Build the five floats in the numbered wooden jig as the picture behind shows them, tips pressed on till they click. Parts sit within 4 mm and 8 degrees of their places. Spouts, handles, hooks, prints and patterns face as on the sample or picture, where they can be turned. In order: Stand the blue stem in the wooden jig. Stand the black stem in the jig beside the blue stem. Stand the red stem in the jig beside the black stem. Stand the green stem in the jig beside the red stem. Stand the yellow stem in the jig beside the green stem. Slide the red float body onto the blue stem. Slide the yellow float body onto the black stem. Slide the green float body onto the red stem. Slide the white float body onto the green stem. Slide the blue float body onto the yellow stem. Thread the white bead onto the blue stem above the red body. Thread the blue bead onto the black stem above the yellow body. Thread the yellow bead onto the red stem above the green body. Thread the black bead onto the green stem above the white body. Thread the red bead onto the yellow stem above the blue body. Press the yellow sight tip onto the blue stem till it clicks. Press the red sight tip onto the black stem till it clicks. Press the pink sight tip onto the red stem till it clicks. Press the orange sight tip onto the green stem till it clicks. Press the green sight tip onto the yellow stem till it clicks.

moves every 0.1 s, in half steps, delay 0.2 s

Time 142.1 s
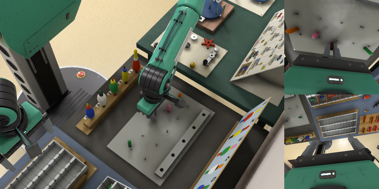C558 R432686328499600500439500421110e345656309 L506755387500600500439500421010e541685472

L475438535e509466519
L465432550e511462528
L458432559e510464530
Re504502499 L455436564e508466529
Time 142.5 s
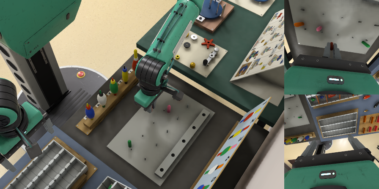C558 R432686328499600501439500421110e345656309 L503746391500600500439500420010e542680475

L452436565
L452434567
L454438566
L458444561
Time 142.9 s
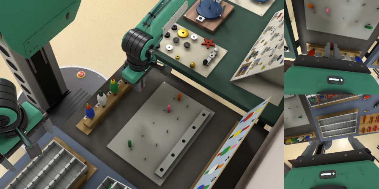C558 R432686328499600501439500421110e345656309 L494732404500600499439500421010e544672482

L462452552
L472464538
L482476526
L492488514
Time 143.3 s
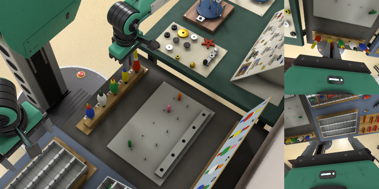C558 R432686328499600501439500421110e345656309 L485720416500600500439500421010e545666487

hold
hold
L497510503
L496520505
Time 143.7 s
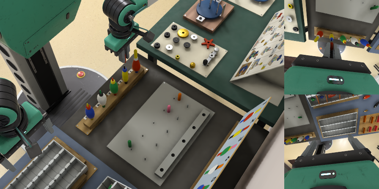C558 R432686328499600501439500421110e345656309 L482717419500600500439500421010e545664488

L496526505
L499526504
L499524502
L499518502e500506500
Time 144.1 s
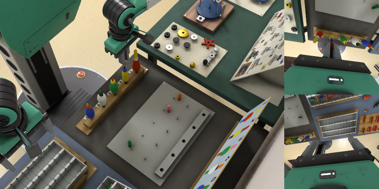C558 R432686328499600501439500421110e345656309 L482721420500600500439500420010e545666488

L499508502
hold
hold
L499510502
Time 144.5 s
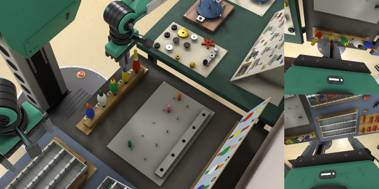C558 R432686328499600500439500421110e345656309 L482725420500600500439500420010e545668488

L499520502
L499526504
L501528504
L501526504
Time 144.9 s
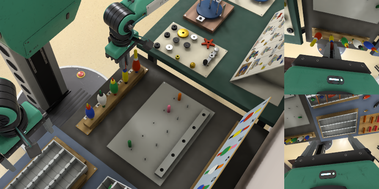C558 R432686328499600500439500421110e345656309 L482726419500600500439500421010e545669487

L501518504
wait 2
L501510504
L501502504
hold
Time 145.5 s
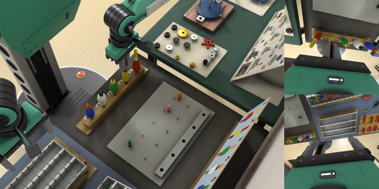C558 R432686328499600500439500421110e345656309 L482728420500600500439500421010e546670488

L499502504500500500512
hold
hold
L499498502
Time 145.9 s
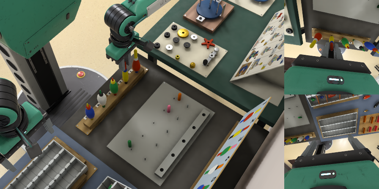C558 R432686328499600501439500421110e345656309 L482728420500600500439500421022e546670488

L499496502
L499482502
L499466502
L499448502
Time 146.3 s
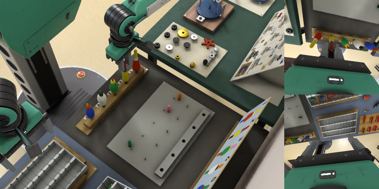C558 R432686328499600500439500421110e345656309 L482727420500600500439500421022e546670488

L501442502
L509452496
L520474489500500500507
L538500476
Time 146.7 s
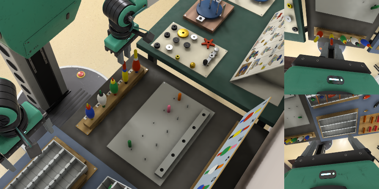C558 R432686328499600500439500421110e345656309 L482717420500600500439500421022e545665488

L554522464
L565538456e501520498
L572546452
L575550451
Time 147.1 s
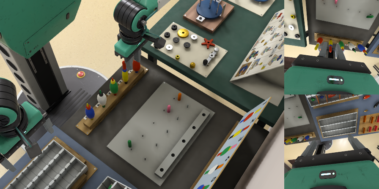C558 R432686328499600500439500421110e345656309 L492718413499600500439500421029e545665489

L572552452
L572556452
L570558453
L557562460e495530476
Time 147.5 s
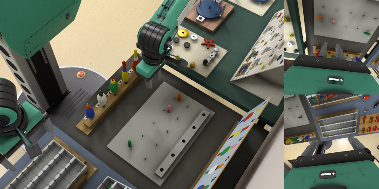C558 R432686328499600500439500421110e345656309 L507729402499600500439500421029e545671487

L544560469e495522480
L528548483e495522482
L512534493
L502516499
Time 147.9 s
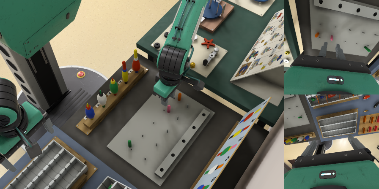C558 R432686328499600500439500421110e345656309 L519742394499600500439500421029e545677483

hold
hold
hold
hold
L499510504
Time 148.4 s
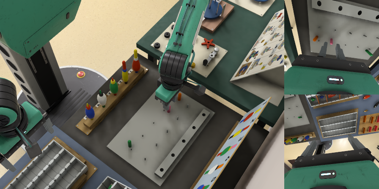C558 R432686328499600500439500421110e345656309 L520745393500600500439500421029e544680482

L499520504
L501530504
L501534502
L499532502
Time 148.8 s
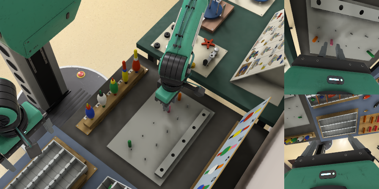C558 R432686328499600501439500421110e345656309 L520748393500600500439500421029e544681482

L499524502
L499512502
L499502502
hold
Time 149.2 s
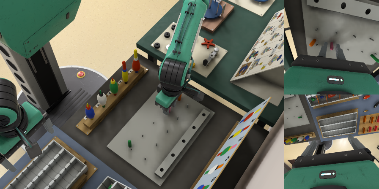C558 R432686328499600501439500421110e345656309 L520755393500600500439500421029e544685482

L499498502500500500471
hold
L499500502
hold
hold
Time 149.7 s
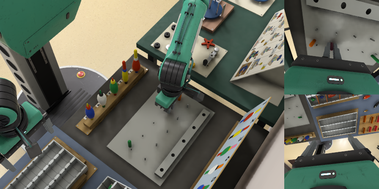C558 R432686328499600500439500421110e345656309 L520755393500600500439500421011e544685482

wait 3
L497482503
L490464505
L470444510e504470501
L447436518e502466494
L427432523e500468492
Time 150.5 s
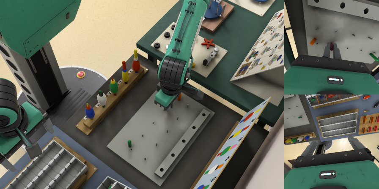C558 R432686328499600501439500421110e345656309 L519751393500600500439500421011e544683482

L415434528e499468489
L411438528
L411440528
L411442528
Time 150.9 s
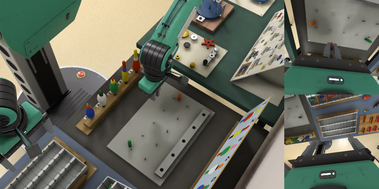C558 R432686328499600501439500421110e345656309 L505738397500600500439500421011e544676482

L413440527
L416444526
L424450524
L444464519
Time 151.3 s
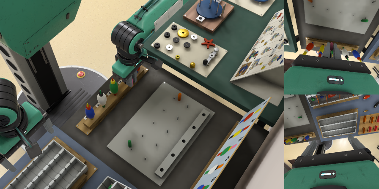C558 R432686328499600501439500421110e345656309 L486725403500600500439500421011e543670477

L465476513
L483488508500500500500
hold
hold
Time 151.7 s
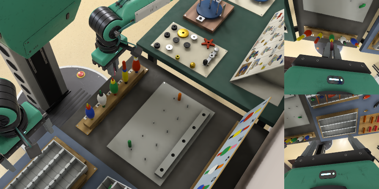C558 R432686328499600501439500421110e345656309 L473717407500600500439500421011e541665471

hold
L497508503
L497518503
L497526503e502510501
